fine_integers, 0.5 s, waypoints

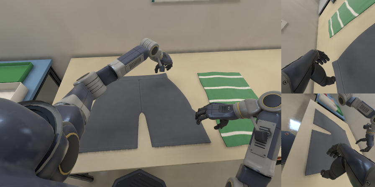R 442 -140 905, 0 0 -100, -3 100 0, 58, tips 15 11 124, 21 84 126, 4 84 125, -12 84 122, -28 86 110. L 700 153 905, 19 18 -96, -72 69 -1, 58, tips 15 -10 124, 21 -84 125, 4 -83 125, -12 -84 122, -28 -86 110. Base. Head 24 52. Camera 103 31 1436, 56 25 -79, 41 -91 0
44206,-13990,90455,402,-31389,-7,5803,1491,1051,12441,2101,8355,12566,402,8351,12540,-1243,8381,12169,-2755,8567,10954,69955,15335,90526,-11346,26552,1346,5811,1527,-1039,12418,2097,-8364,12542,410,-8337,12515,-1241,-8399,12161,-2753,-8580,10952,0,0,0,4174,9073

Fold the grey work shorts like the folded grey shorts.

43081,-14663,85766,4565,-31045,-1,5813,1512,1064,12442,2098,8373,12566,403,8338,12540,-1245,8363,12168,-2753,8572,10952,73069,13896,85797,-9423,26759,1451,5833,1539,-1009,12419,2096,-8433,12561,410,-8320,12512,-1245,-8382,12160,-2752,-8584,10951,-13,-9,1,4178,9075
